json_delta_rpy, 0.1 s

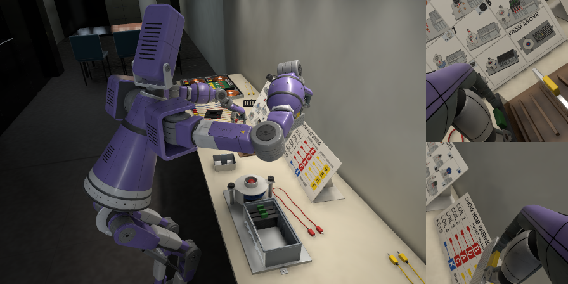R 539 -318 368, 0 -1 -100, 99 15 0, 12, tips 16 27 124, 16 63 126, 7 45 63, -10 43 56. L 695 217 73, 0 0 -100, -89 45 0, 24, tips 15 -20 125, 15 -73 126, 6 -43 74, -10 -40 66. Base. Camera -364 -1013 883, 50 71 -49, 80 -60 -6

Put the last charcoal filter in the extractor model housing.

{"right": {"grip": 0.00}, "left": {"grip": 0.14, "thumb": {"thumb_x": 0.0, "thumb_y": -1.5, "thumb_z": 0.0}, "index": {"index_x": 0.4, "index_y": 1.7, "index_z": 0.0}}}
